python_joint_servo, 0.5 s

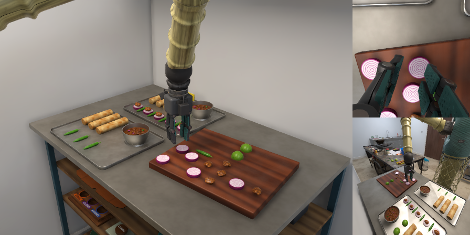R joints 115 36 24 98 -68 -41 -19, 741 -340 92, 0 0 -100, 85 -53 0, 36. Torso joints 799. Base. Camera -115 -866 639, 77 48 -43, 53 -85 0
arm.servo_j([2.012, 0.632, 0.424, 1.712, -1.187, -0.707, -0.323])
arm.gripper.move(0.036)
torso.move(0.799)
base.move(0.000, 0.000, 0.000)

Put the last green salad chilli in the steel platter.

arm.servo_j([1.936, 0.748, 0.492, 1.564, -1.186, -0.790, -0.876])
